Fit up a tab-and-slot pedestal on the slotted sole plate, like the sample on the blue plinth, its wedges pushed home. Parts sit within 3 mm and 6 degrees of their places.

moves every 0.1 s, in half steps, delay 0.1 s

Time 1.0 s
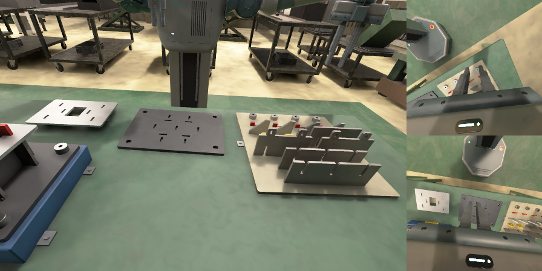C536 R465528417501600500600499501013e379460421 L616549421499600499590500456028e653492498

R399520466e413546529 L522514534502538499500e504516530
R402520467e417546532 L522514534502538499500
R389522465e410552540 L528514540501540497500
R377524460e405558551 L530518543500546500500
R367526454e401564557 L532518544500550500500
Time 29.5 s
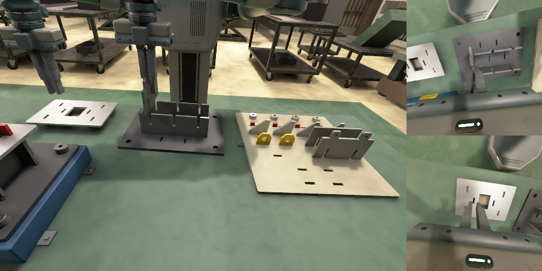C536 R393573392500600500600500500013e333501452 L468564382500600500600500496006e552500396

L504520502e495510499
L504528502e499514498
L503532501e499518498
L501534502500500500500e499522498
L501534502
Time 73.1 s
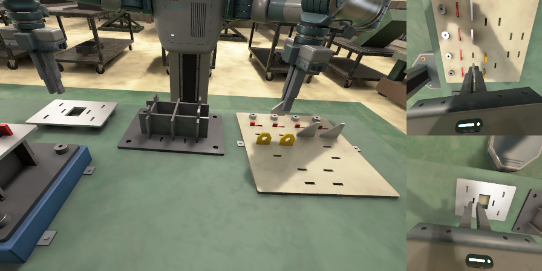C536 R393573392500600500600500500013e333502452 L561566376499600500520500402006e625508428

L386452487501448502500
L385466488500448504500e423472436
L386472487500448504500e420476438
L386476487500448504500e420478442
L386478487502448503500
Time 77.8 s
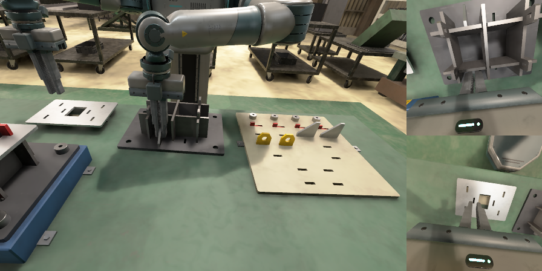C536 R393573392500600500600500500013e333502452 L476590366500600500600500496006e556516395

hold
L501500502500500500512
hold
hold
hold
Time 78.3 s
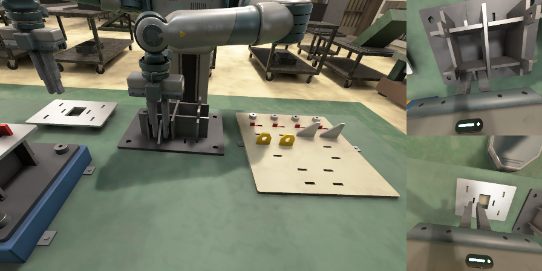C536 R393573392500600500600500500013e333502452 L476590366500600500600500496018e556516395

L504482502
Re501500497 L504456502e497472499
L505420501500502500500e497450499
L508388502
L526374506500510500500
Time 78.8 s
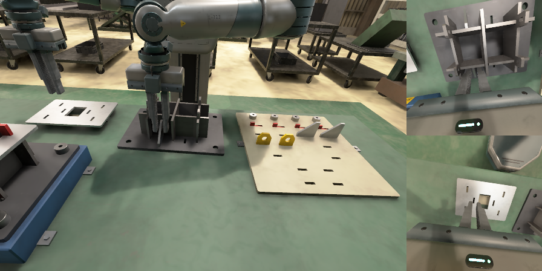C536 R393573392500600500600500500013e333501452 L477581365500600500600500496018e556509395

L556378509500522500500
L589404513500534500510
L615436515500542500500
L630468517500548500500e616488528
L636490516502550499500e619500533
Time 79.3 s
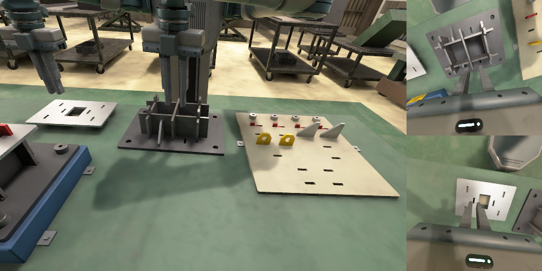C536 R393573392500600500600500500013e333501452 L492564367500600499597500475028e572501398

L637502518502552499500e616508537
L637506518502552499500e617512543
L638508519500552500500
L640508518500550500500
L640508518500550500500
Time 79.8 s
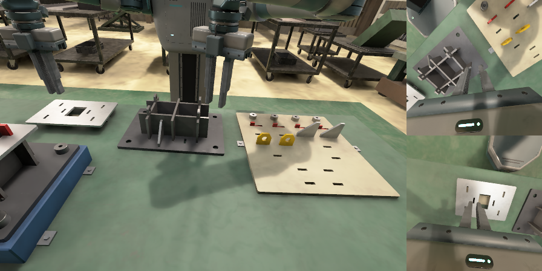C536 R393573392500600500600500500013e333502452 L519565370500600500582500443028e596503407

L640510518502552499500
L640510518502552499500
L639510517502552499500e597510571
L637508518499552498500
L637508518499552498500
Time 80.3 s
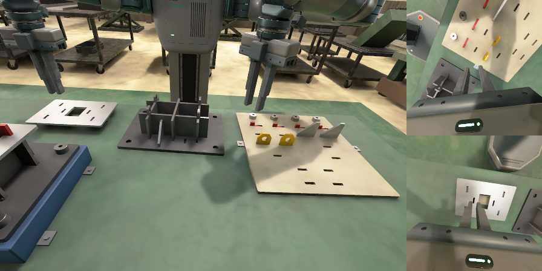C536 R393573392500600500600500500013e333502452 L546567373500600500558500419028e616505420

L637508518499552498500
L637510518500552500500
L638510519500552500500
L638512519500552500500
L636524519500550500500e559514579
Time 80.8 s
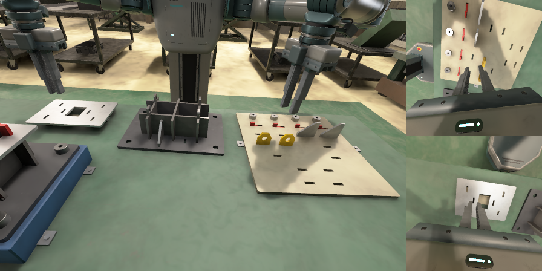C536 R393573392500600500600500500013e333502452 L572569376499600500527500404028e632509436

Re503502494 L629542515501548497500e549516573
L606566512501540497500
L572590509499528498500
L539594507500516500500
L518586503
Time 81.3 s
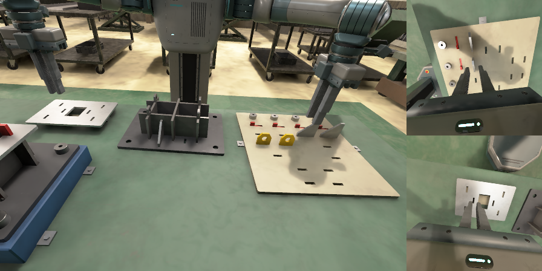C536 R393573392500600500600500500013e333502452 L591582378500600500502500400028e640514447

L506562503
L501536502
hold
hold
hold
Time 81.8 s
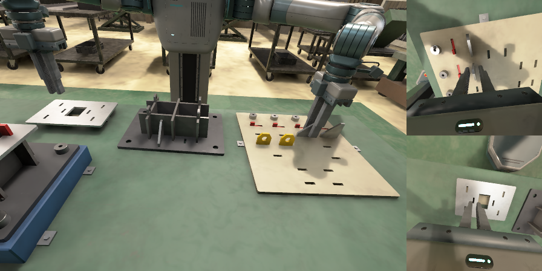C536 R393573392500600500600500500013e333502452 L592590378500600500501500400028e640517448

hold
L501498502499500498472
hold
hold
L499498503500500500500
L499486503
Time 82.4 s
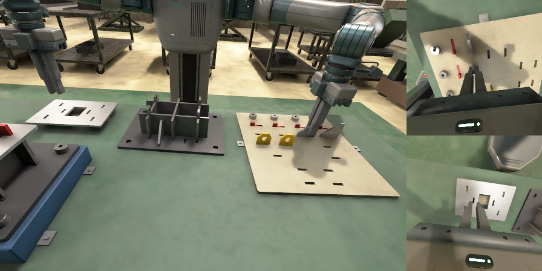C536 R393573392500600500600500500013e333502452 L592590378500600500501500400006e640517448

L498466504
L482444506500508500500
L457430509500522500500
Re502498496 L427428514499534498500e480470465
L405432520501544497500e470472453
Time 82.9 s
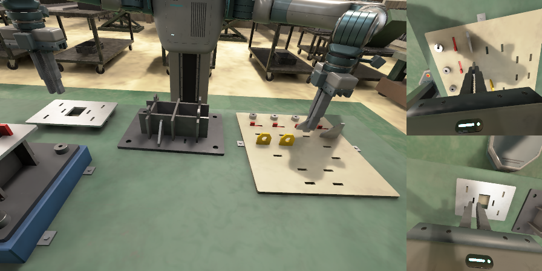C536 R394573392500600500600500500013e333502452 L587581379500600500493500400006e639514446

L395440522501550497500e464468447
L391446524501552497500e460472442
L391450524501554497500
L389454525501554497500
L388456523502554499500
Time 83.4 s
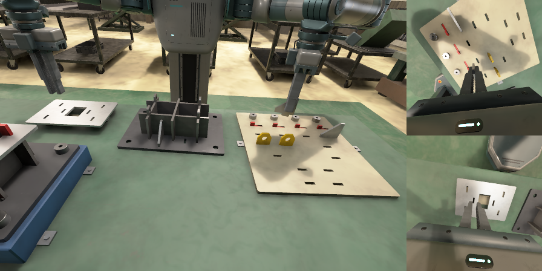C536 R393573392500600500600500500013e333502452 L567571383503600499459501409006e631508435

L388458523503552498500
L388458523503552498500
L388456523503554498500
L389456525501554497500
L389458525502554499500e418470434
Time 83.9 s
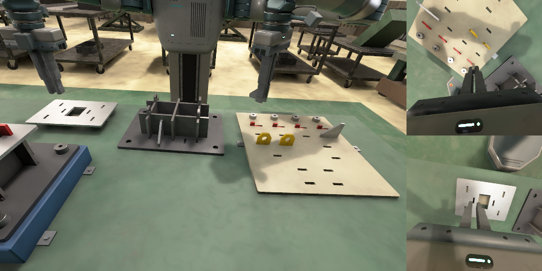C536 R393573392500600500600500500013e333502452 L545563387505600500430503429006e618504422

L389458525503552498500e415466436
L389458525503552498500
L389458525503552498500
L389462525503554498500
L390470522503554498500
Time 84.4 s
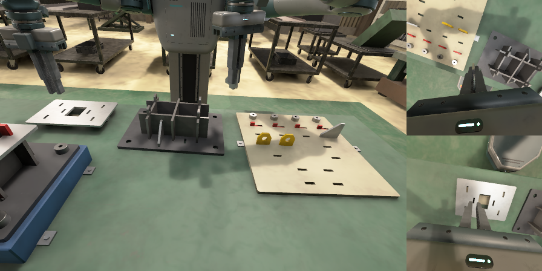C536 R393573392500600500600500500013e333502452 L523555391506600500409506458006e601497410

L391482524503554498500
L391504524503552498500
L393530523503552498500
L405566520503546498500e408538461
L425600518502536499500e426560469
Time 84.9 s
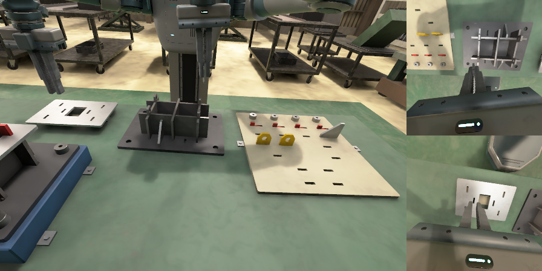C536 R393573392500600500600500500013e333502452 L502557395509600500401509492006e580498401

L450622513503524501500e453574479
L473632509501514502500
L490622506
L498600504
L500570504
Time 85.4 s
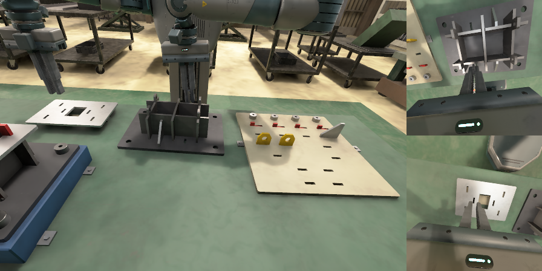C536 R393573392500600500600500500013e333502452 L495581397509600500400509503006e574512398

hold
L501516502
hold
L501500502
hold
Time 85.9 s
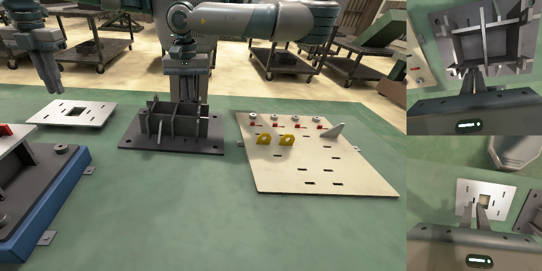C536 R393573392500600500600500500013e333502452 L495586397509600500400509504006e574516398

hold
L502504499
L502510496
L503514498
L502512499
hold
L497502502
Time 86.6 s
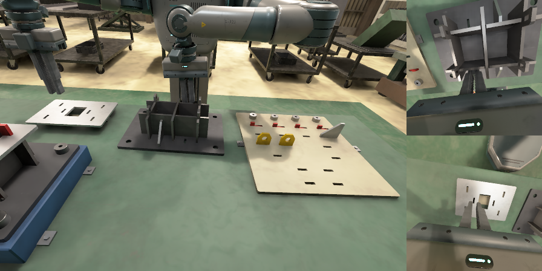C536 R393573392500600500600500500013e333502452 L495588396509600500400509503006e574517398

L495500503
L493500504
L495500503
L495500503
L497500502500500504500
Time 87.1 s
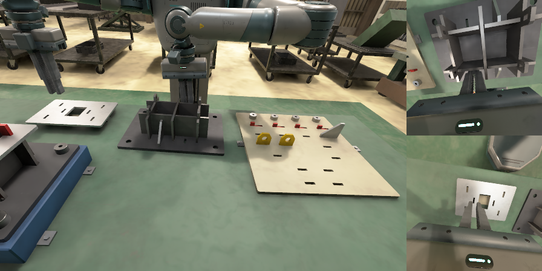C536 R393573392500600500600500500013e333502452 L494589396509600500401509503006e573518398

L499502503501500509500
L501504502501500513500
L504506502500500516500
L504508502499500514500
L504506502500500512500
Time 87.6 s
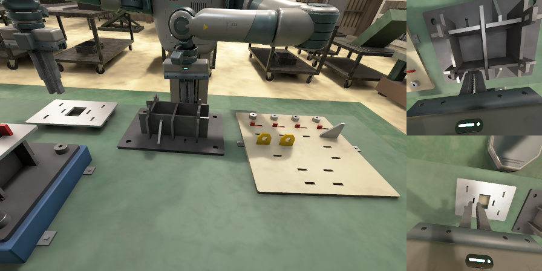C536 R393573392500600500600500500013e333502452 L495590396504600500400504503006e577520399

hold
hold
hold
hold
L501500502500500500512
hold
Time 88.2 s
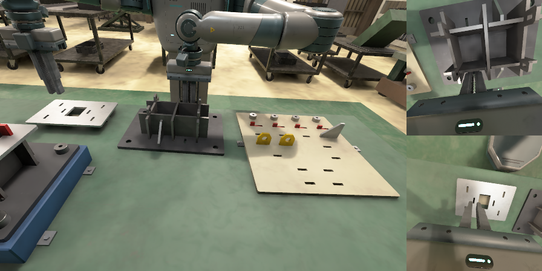C536 R393573392500600500600500500013e333502452 L495590396500600500400500504006e579521400

hold
hold
L504482502
L504454502
L503416501
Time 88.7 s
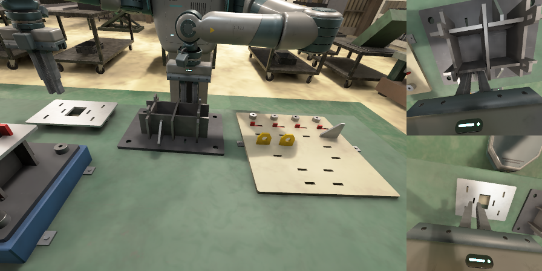C536 R393573392500600500600500500013e333502452 L495590396500600500400500504018e579520400

L501384502
L513366502500496500500
L528358500500490500500e522410510
L557374495500480500510e550422522
L586404489500468500500e576438535
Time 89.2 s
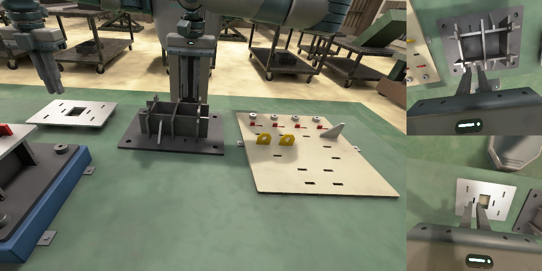C536 R393573392500600500600500500013e333502452 L497567396500600500400500501020e582505401

L612442486500456500500
L624474483500450500500
L632496484502448499500
L633508483502448499500
L634514485502448499500
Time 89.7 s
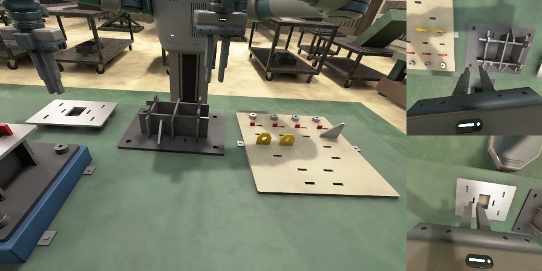C536 R393573392500600500600500500013e333502452 L518558392500600500404500472028e603501411

L633514483500448500500
L635514482499448498500e596514574
L635514482499448498500e591510577
L635516482499446498500
L633516483499446498500
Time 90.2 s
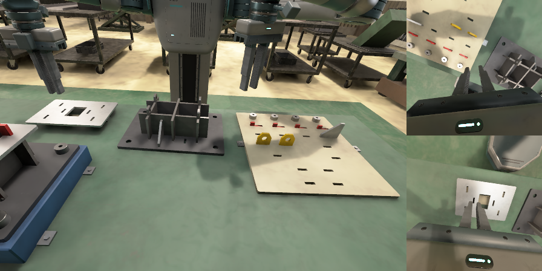C536 R393573392500600500600500500013e333502452 L544561388500600500420500440028e622504426

L633516483500448500500
L633514483500448500500
L633514483499448498500
L633514483499448498500e548506567
L633514483499448498500
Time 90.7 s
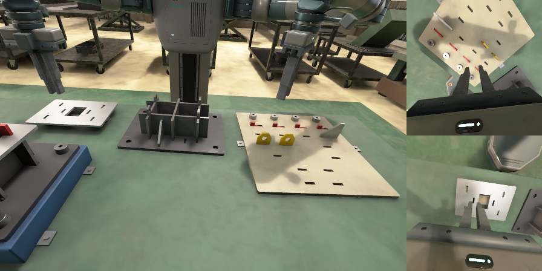C536 R393573392500600500600500500013e333502452 L570564384500600500446500416028e635507440

L633514483499446498500
L633516483499446498500
L633520483499446498500
L629532483500450500500
L623550484500452500500
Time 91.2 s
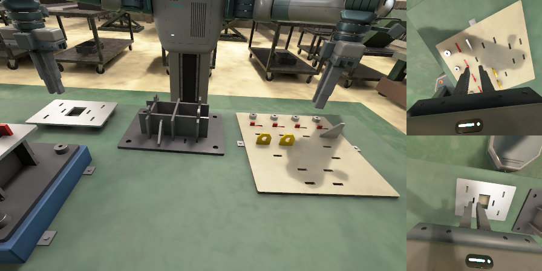C536 R393573392500600500600500500013e333502452 L596568380500600500479500402028e642510452

L601572488499460498500
L568596493499474498500e509524516
L537600497499486498500e502524503
L516590500e499524498
L503564501
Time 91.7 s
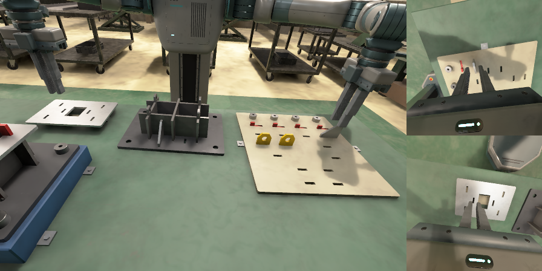C536 R394573392500600500600500500013e333502452 L611584378500600501500501400028e644514456

L499536503
L499516503
hold
hold
hold
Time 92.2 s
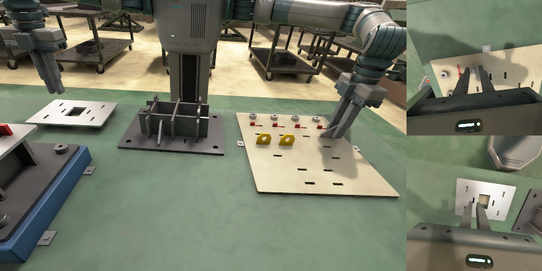C536 R393573392500600500600500500013e333502452 L612590378500600500501500400028e644516456

hold
L498498501500500500472
hold
hold
hold
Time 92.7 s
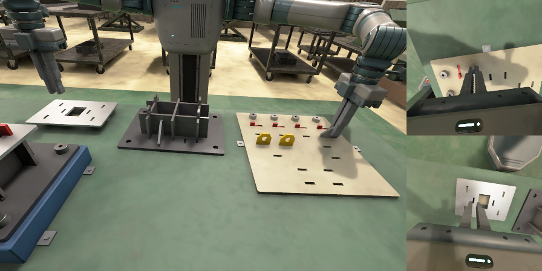C536 R393573392500600500600500500013e333502452 L612590378500600500501500400006e644516456

L498484501
L498462501
L481440499499492498500
L450428497499480498500
L414428492499468498500
L386436487501458497500
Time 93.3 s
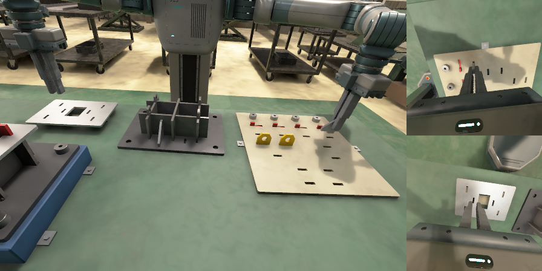C536 R394573392500600500600500500013e333502452 L606581377501600500509500400006e643513454

L372446486501454497500
L363454487501450497500e449480416
L361458488499448498500e444478415
L360460486499448498500e438478413
L360462486498448497500e429476409
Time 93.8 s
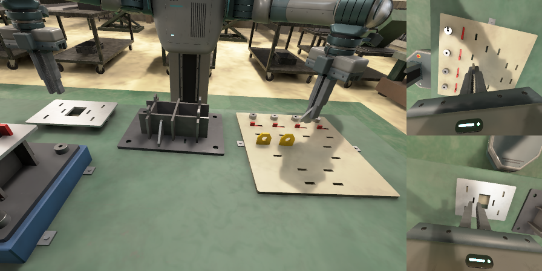C536 R393573392500600500600500500013e333502452 L580572374503600500540499409006e634509439

L360462486498448497500
L360460486498448497500
L360460486497448499500
L362460485497448499500
L362460485497448499500
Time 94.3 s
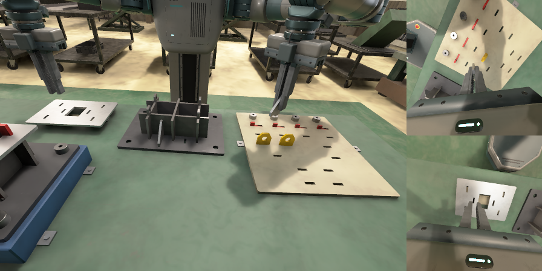C536 R393573392500600500600500500013e333502452 L553565371505600500569497428006e618505422

L360462486496448498500e392470421
L360462486496448498500e389466428
L362462485496448498500e382464432
L362460485496448498500
L363464487496448498500
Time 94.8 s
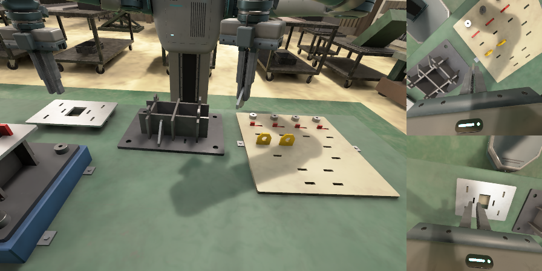C536 R393573392500600500600500500013e333502452 L526558368507600500590494456006e596498408

L363468487495448499500
L366490488495450499500
L376522489495452499500
L396562491495460499500e399524469
L424600493497470499500
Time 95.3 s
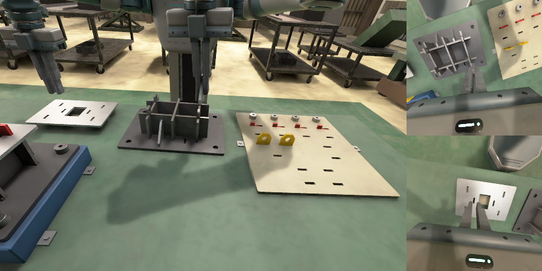C536 R393573392500600500600500500013e333502452 L500558365509600500599491488006e572497399

L453620495497482499500
L477630500498490501500
L492618502
L498598504
L499566503
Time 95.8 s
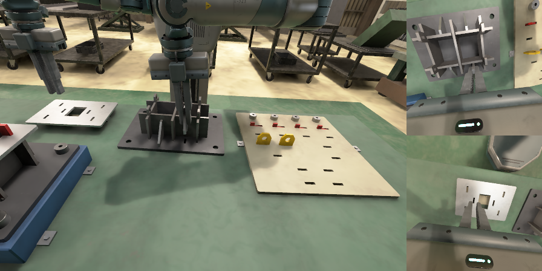C536 R393573392500600500600500500013e333502452 L494581364509600500600491497006e567510397

L499536503
L501514502
hold
hold
hold
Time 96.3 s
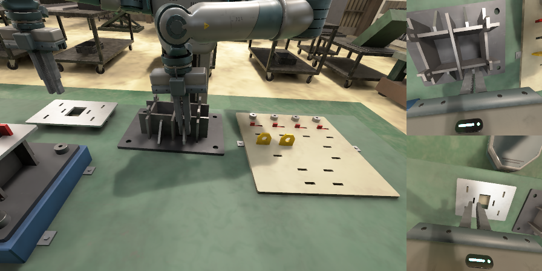C536 R393573392500600500600500500013e333502452 L494586364509600500600491496006e567513397

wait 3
L504498502
hold
hold
L504504507
L503510510
L503514510
L501512506
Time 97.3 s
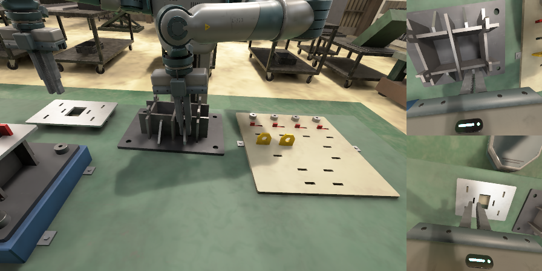C536 R393573392500600500600500500013e333502452 L494587365509600500600491496006e567514397

L499506503
L497502502
L495500503e492496498
L495500503
L494500501
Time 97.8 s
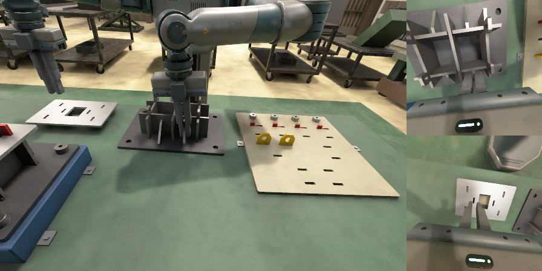C536 R393573392500600500600500500013e333502452 L494588365509600500600491496006e566514397

L494502501499500503500
L498502501500500504500
L501502502499500510500
L504504502501500513500
L505506501499500514500
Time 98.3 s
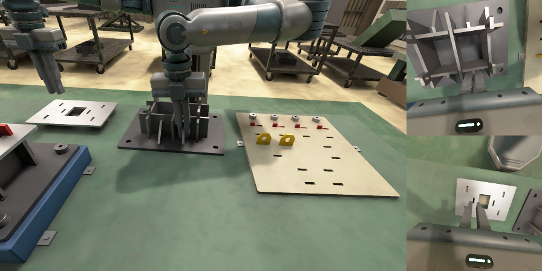C536 R393573392500600500600500500013e333502452 L493589365507600500600493497006e568514397

L505506501500500512500
L505504501501500509500
hold
hold
hold
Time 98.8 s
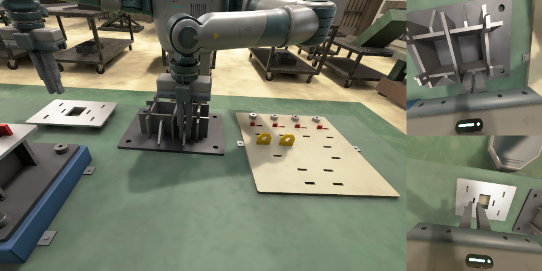C536 R393573392500600500600500500013e333502453 L494590365500600500600500496006e572516398

hold
hold
L504500502
hold
hold
L504500502500500500512
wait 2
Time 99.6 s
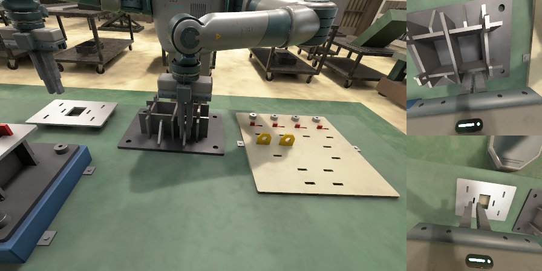C536 R393573392500600500600500500013e333502452 L494590365500600500600500496018e573517398

hold
L501484502
L501458502
L501424502
L501392502
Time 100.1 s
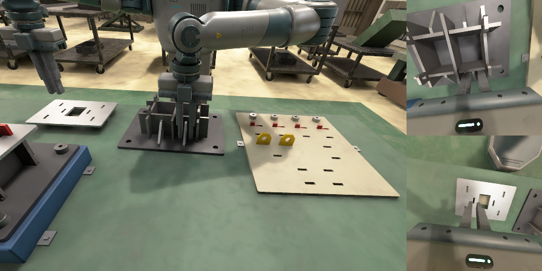C536 R393573392500600500600500500013e333502452 L494588365500600500600500496018e573514398

L508374507e507428505
L521370516500502500500
L546388531500504500527
L572418548500508500500
L596456562500510500500
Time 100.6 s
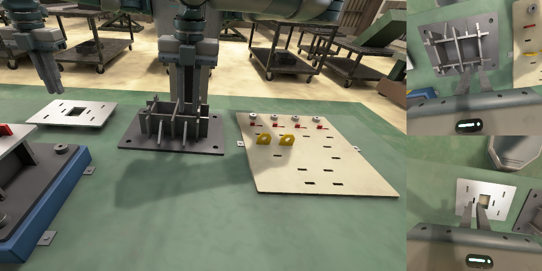C536 R393573392500600500600500500013e333502452 L498565368500600500600500495045e579502400

L611492572500512500500
L616518576500512500500
L616536576502512499500e618522556
L613548576502512499500
L612554574502512499500
